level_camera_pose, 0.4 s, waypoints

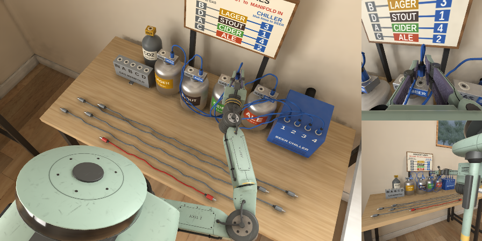R 245 888 763, 24 6 97, 97 -1 -24, 15. Base. Camera 1950, 1 85 52, 100 -1 0
R561722441524506597597499476015 B500500500

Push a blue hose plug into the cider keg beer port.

R561722441524506597597499476000
